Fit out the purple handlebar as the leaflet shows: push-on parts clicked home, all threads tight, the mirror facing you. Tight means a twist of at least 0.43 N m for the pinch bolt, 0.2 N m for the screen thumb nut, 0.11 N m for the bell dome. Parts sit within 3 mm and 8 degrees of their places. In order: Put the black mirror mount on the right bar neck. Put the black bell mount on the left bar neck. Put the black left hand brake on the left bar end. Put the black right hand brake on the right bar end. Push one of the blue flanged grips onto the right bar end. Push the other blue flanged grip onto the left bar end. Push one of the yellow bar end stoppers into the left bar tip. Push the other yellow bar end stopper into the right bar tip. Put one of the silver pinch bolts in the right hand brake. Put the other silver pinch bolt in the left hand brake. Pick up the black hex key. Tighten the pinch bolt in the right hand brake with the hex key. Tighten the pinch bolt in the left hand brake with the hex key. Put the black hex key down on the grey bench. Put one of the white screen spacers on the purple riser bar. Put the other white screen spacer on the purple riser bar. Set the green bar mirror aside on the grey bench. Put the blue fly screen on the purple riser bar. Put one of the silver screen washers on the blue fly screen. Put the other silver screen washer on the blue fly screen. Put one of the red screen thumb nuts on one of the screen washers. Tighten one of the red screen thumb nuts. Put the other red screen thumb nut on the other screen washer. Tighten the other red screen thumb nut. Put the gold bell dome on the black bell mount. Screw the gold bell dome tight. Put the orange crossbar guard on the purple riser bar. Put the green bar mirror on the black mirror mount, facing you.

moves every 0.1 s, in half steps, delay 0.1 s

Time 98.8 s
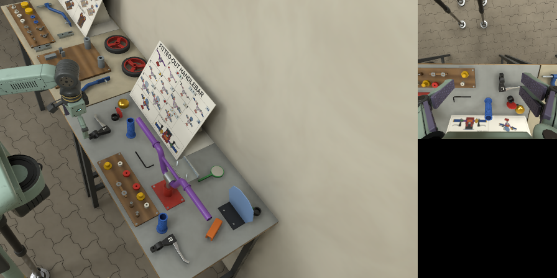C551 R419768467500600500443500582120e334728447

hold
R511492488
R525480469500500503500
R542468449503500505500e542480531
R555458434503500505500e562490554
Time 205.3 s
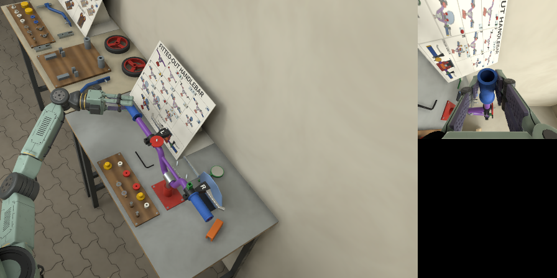C551 R460766494600500503500400500030e383784406

R512498484
R508500488498502499500
hold
R503500497
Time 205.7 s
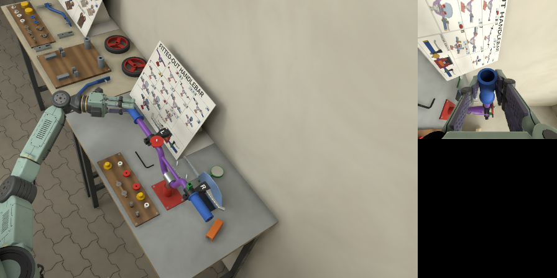C551 R462766491600500502500400501030e381787404

hold
hold
R514500481
R527500460
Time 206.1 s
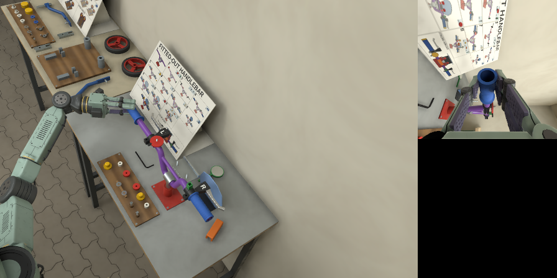C551 R463766491600500502500400501030e381787404

R535500448
R536500450
R536500450
R535500451
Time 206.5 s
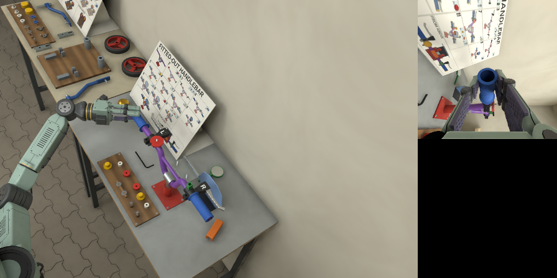C551 R469766481600500502500400501030e377794400

R527500463
R518500476
R517500483
R519500485500502500500
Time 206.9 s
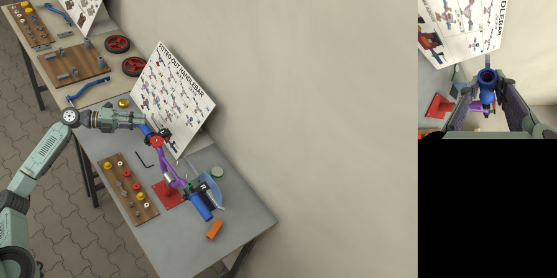C551 R474765473600500502500400501030e375798397

R524500481500506500500
R528500480
hold
R527500481
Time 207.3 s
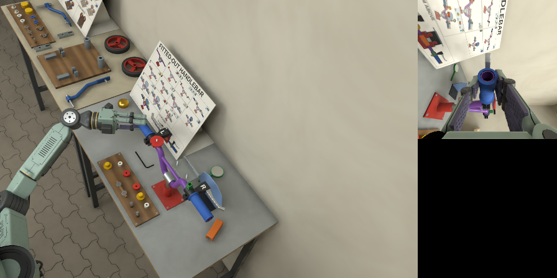C551 R475765473600499503499400501030e374799396

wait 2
R508500494502502501500
R492500506502500501500
R491500508
hold
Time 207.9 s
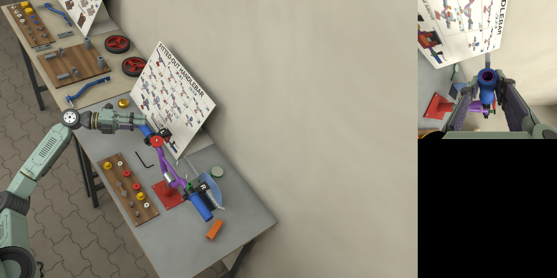C551 R475765473600499503499400501030e375799396

hold
R493500505502500501514
R493500505
hold
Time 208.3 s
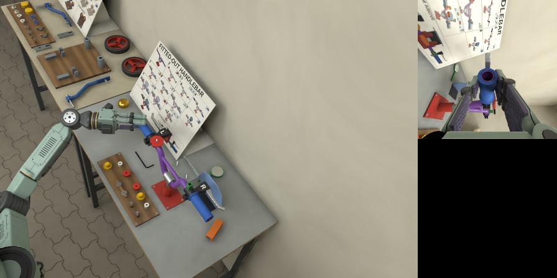C551 R474766473600499503499400501032e375799396

hold
hold
hold
R497500500
R484500500
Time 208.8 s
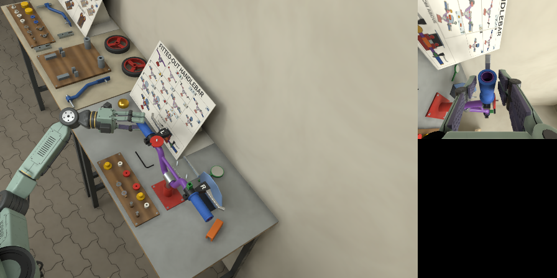C551 R473765474600500503500400500044e374798396

R470500500
R462500501
R462500498
R462500498
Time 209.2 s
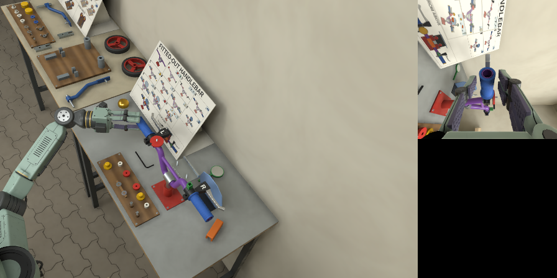C551 R468766474600500503500400500044e372799395

R466500499
R479500500
hold
hold
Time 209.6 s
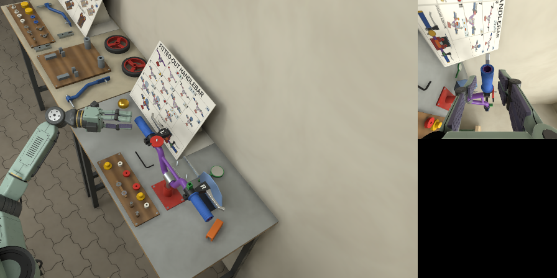C551 R461766474600500503500400500044e369799393

R500500500
R497502500497500503492
R485518492482504514500
R472536483465506525500
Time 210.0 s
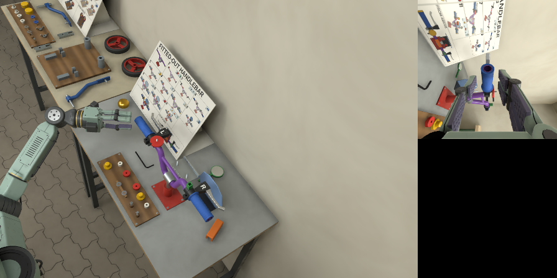C551 R461766473600500503500400501044e369799393

R462544480453504536500
R462546477446502543500
R462546477443500546500
R463546478445496547500
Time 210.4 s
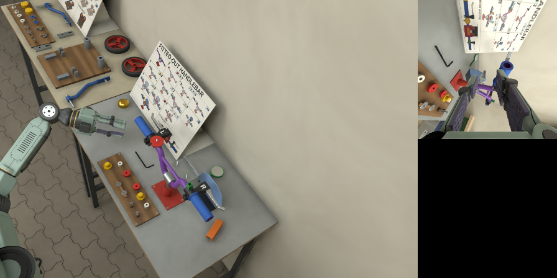C551 R454774469597524496524408532036e361789393

R465544480447490552500
R463542481448486553500
R462544480451482556500
R462546480454478555500
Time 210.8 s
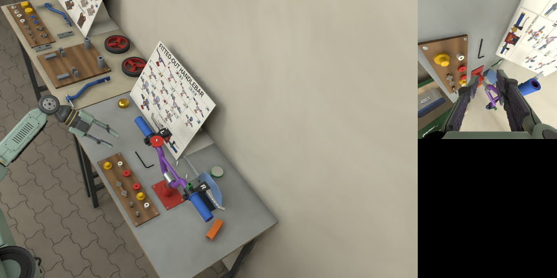C551 R448783465586550488546436562036e357773394

R462546477457476555500
R462546477464474553500
R475544480474478541500
R492538485485486526500
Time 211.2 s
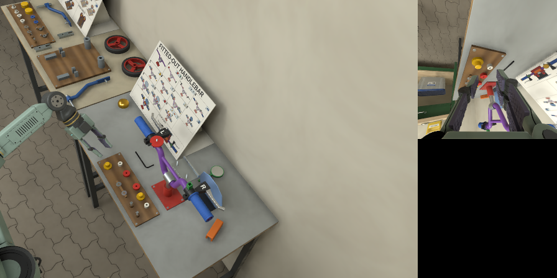C551 R438794460560577479549486586036e357759395

R499528492492494515500
R501516496496498507500
R500506497497498503500
hold
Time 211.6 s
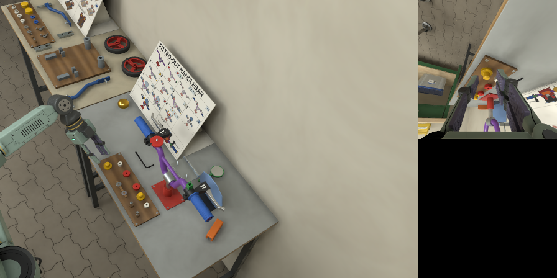C551 R437800458551583476543499590036e358756396

hold
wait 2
R508508497
R514518493
R516524490502502501500
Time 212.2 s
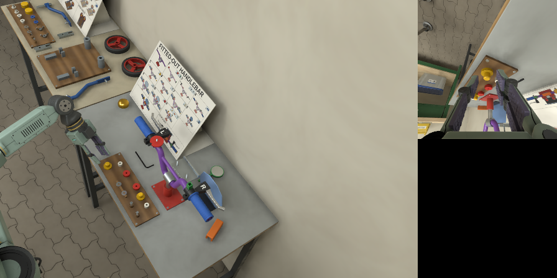C551 R437801457551583476543500590036e358756396

R515524492
R514520493
R510514495
hold
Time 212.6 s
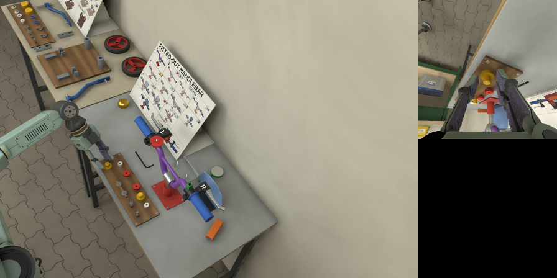C551 R441805456550583476544500590036e359758396

hold
R500500500
hold
R500500500500500500464
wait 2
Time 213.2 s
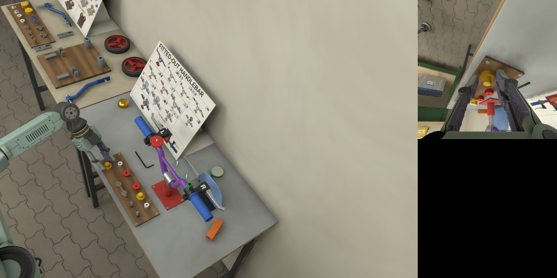C551 R441806455550583476544499590036e359759396

hold
hold
hold
hold
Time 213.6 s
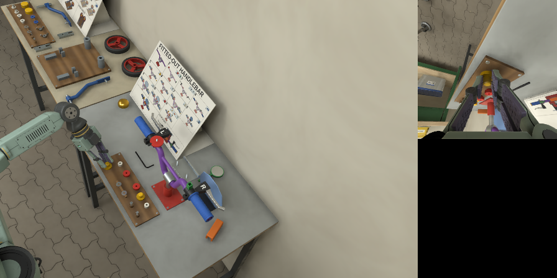C551 R441806455550583476544499590017e359759396

hold
hold
hold
R497482503510502506500
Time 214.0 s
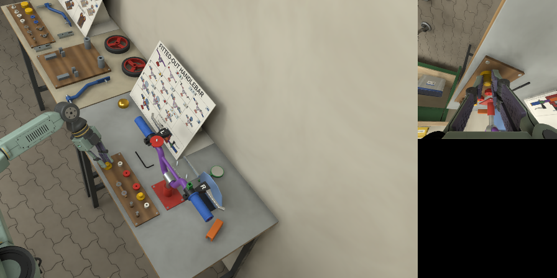C551 R441806455550583476544499590016e359759396

R496466507524504516500
R490466515537508527500
R484478521545510534500
R482490524548512539500
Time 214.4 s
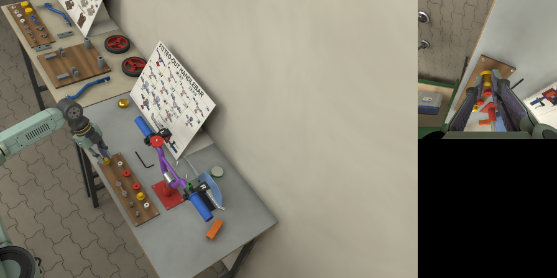C551 R440801458537593492548488587016e358750395

R480498523547514541500
R479504521545514542500
R477506520544514544500e518448495
R480508520543514548500e519478506
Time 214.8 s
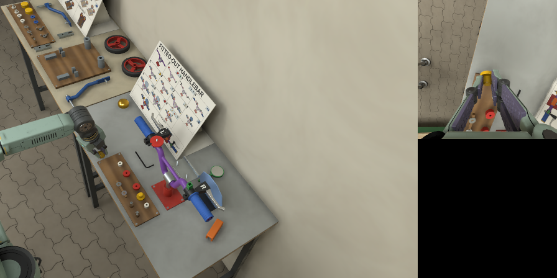C551 R436801462508597522562477575016e360736392

R483508522541512550500e526488515
R486508525540512551500e534502525
R486506525537510551500e540502527
R486506525534508552500e547516534
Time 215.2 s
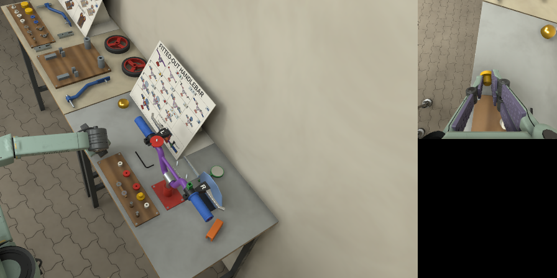C551 R432802467478584550576482562016e365733395

R489506525534506552500e555512535
R490512523530504548500
R493518520524500540500
R495520512514500526500
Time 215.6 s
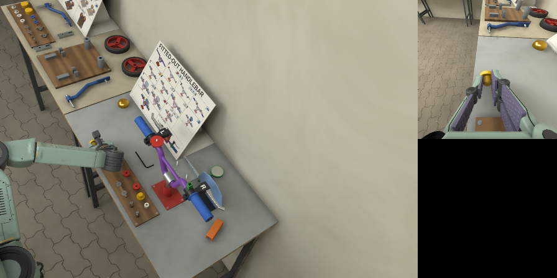C551 R430804472458561567583495556016e376735402

R499522504
R499516502
R498510499
hold
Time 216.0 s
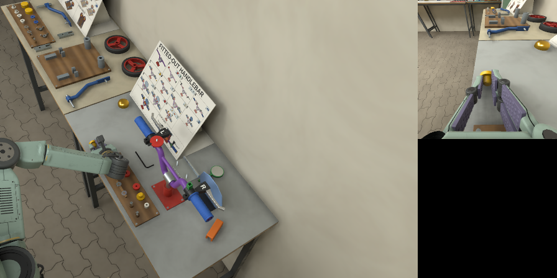C551 R429808474451551571583501556016e382737405

R500502500
hold
hold
R501500498500500500510
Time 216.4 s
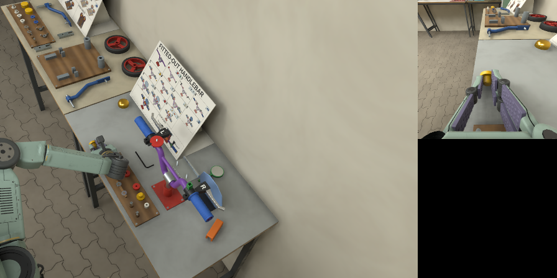C551 R429808474451551571583501556016e381737405

R500500500500500500507
R500500500
hold
hold
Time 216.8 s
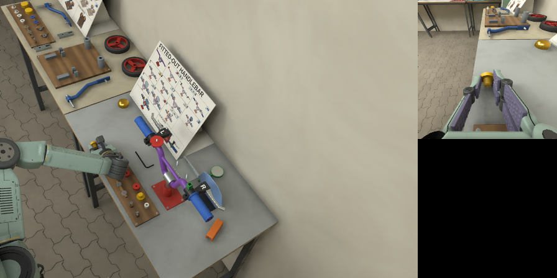C551 R429808474451551571583501556023e381737405

R503498497
R504496493
R508494488
R509490487
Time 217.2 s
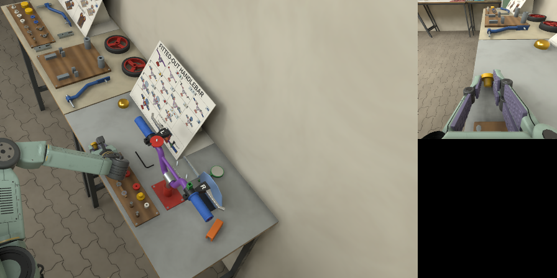C551 R430808473451551571583501556023e382737405

R510480485
R510472485
R509468487
R507472492
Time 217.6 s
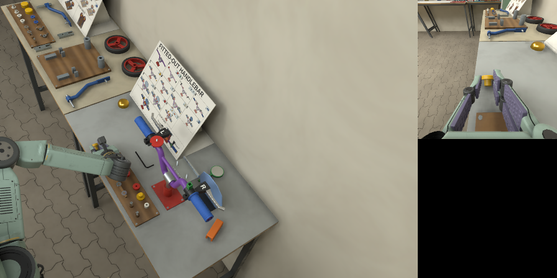C551 R432803470452551571583501556023e382735404

R503484497
hold
hold
R491500511479498484527
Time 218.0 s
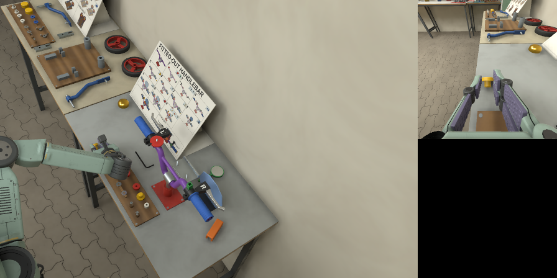C551 R432800469451551571583501556023e382733404

R484498521457498470500
R482494524447500464500
R487496521445502460500
R488496519445500460500
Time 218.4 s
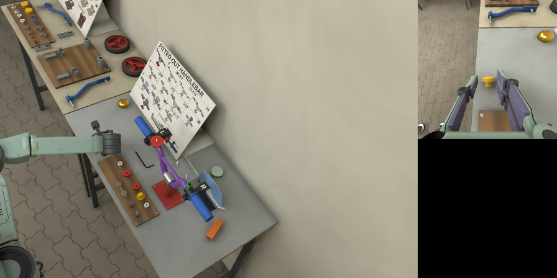C551 R430800472464579551583501556043e374734401

R487496518447500461500
R487496518448500462500
R488496516447500464500
R488494519447500464500
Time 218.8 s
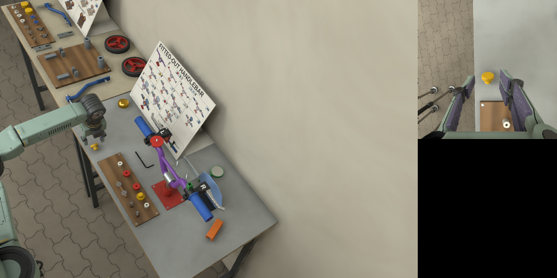C551 R427798476490599514582500557050e371741401

R488496519451500465500
R491506513459500471500
R496516505470500479500
R499516502481500486500
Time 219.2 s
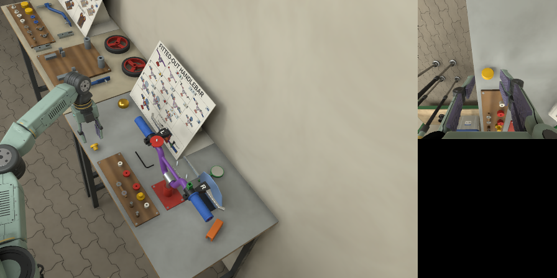C551 R425799479514597480583500556050e382749408

R499510502490500494500
hold
hold
hold
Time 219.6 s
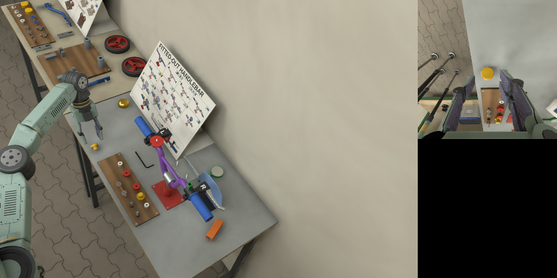C551 R425801479519595473583500556050e388752410

hold
hold
R504508495503500503500
R508516488505498504500
R509526487
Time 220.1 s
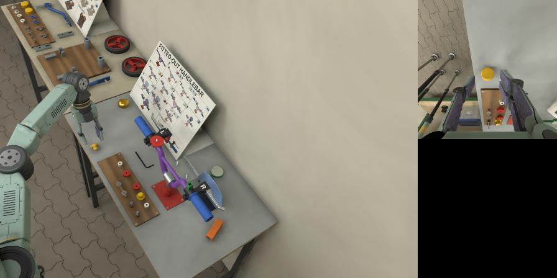C551 R426802479517595475583500556050e386752410

R506530490
R505526494
R503516497
hold
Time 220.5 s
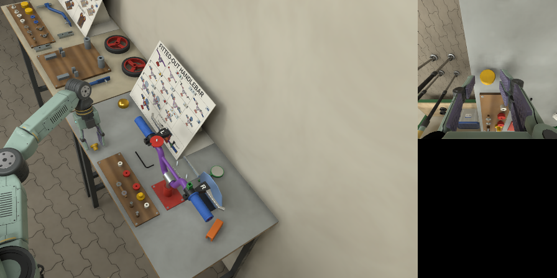C551 R427807477517595475582500557050e382754408

hold
hold
R500500500500500500460
R500500500500500500460
R500500500500500500460
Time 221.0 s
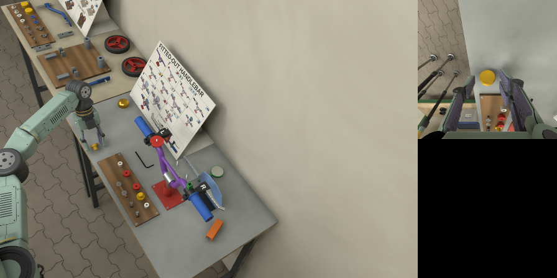C551 R427807477517595475582500557050e382755408

R500500500500500500460
R500500500500500500463
hold
hold
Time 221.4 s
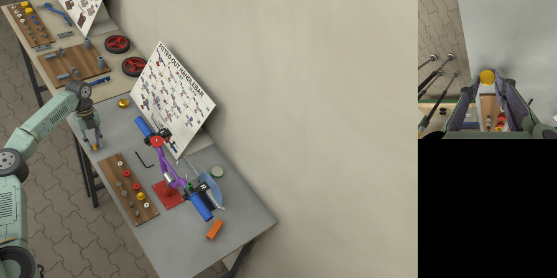C551 R427807477517595475582500557031e382755408

hold
hold
hold
R503472500501504493500
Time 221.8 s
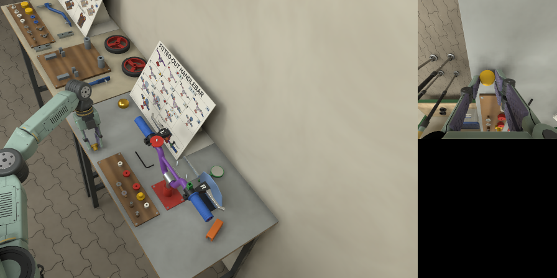C551 R427807477517595475582500557030e382755408

R509444502500508484500
R526432510501514466500
R546438514501522448500
R551444515505524437500
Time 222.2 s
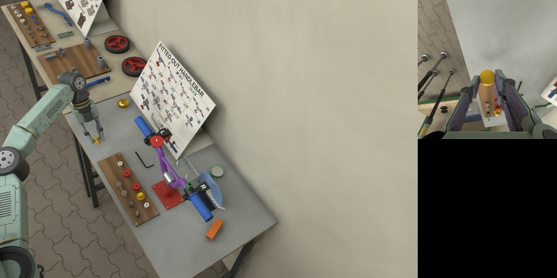C551 R431796478532591474585484550030e383753409

R549444514510522434500
R546446511514520433500
R545446510517518432500
R545446510518516431500
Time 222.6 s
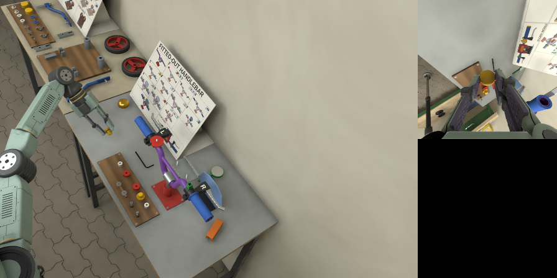C551 R441784481567569472574442533030e386757410

R542446510521512433500
R543446514524508433500
R546446517524504433500
R551448521524500436500
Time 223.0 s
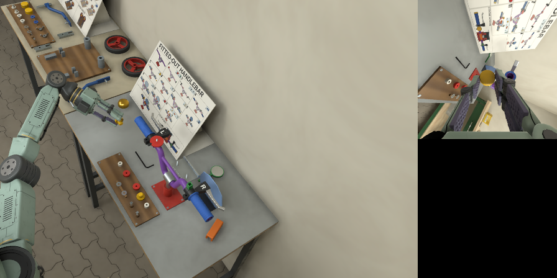C551 R450773483590535475539409516030e387765410

R552454522523496440500
R547474507517494456500
R538498491510496474500
R522506484505498488500
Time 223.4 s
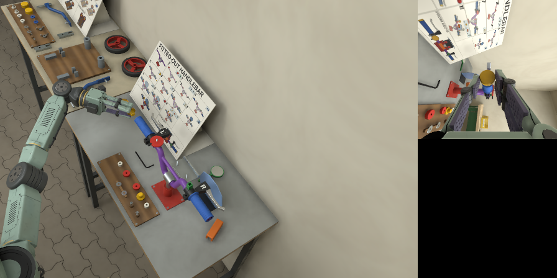C551 R461765486598504479504400502030e391774410

R512504489502498494500
hold
hold
hold
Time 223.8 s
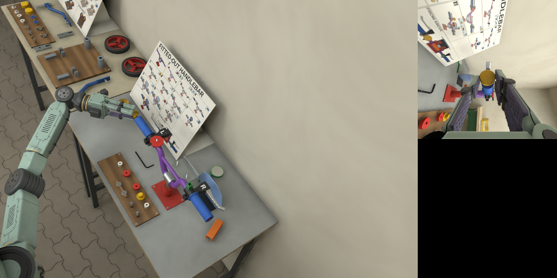C551 R463766484598500481500400500030e388781408

hold
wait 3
R503500497
R504498495
R505498491
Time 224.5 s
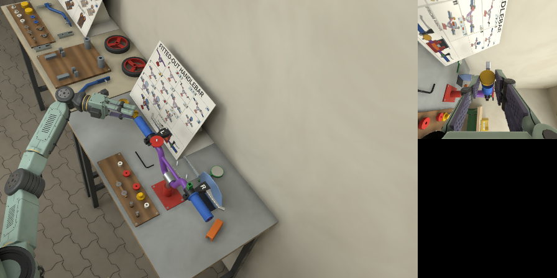C551 R463766484598500480500400500030e388781408

R508500488
R508500488
R506500490
R506500490
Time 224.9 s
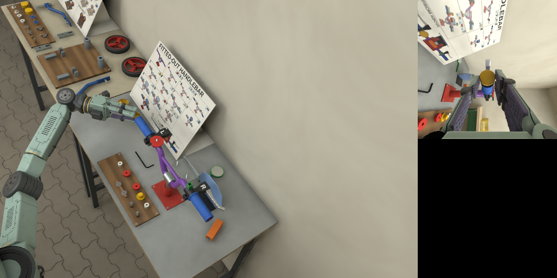C551 R465765482598500480500400500030e386783407

R506500490
hold
hold
hold
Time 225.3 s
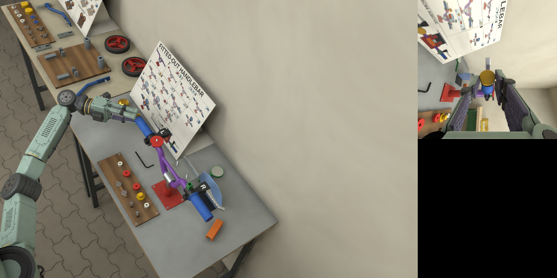C551 R466766480598500480500400500030e385785406

hold
R504500495
R508500488500502500500
R515500483500504500500
R522500482500506500500
R524500479500510500500
